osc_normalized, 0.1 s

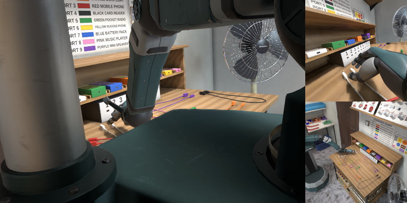R 475 699 830, -5 85 -53, 94 21 25, 25, tips 15 27 124, 24 67 126, 6 67 126. Base. Camera -147 6 1117, 75 61 -25, 61 -79 -8

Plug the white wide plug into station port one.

[-0.005, 0.044, -0.018, 0.010, -0.009, 0.011, 0.47, 0.000, 0.000, 0.000, 0.000, 0.000, 0.000, 0.000, 0.000, 0.000, 0.000, 0.000, 0.000]
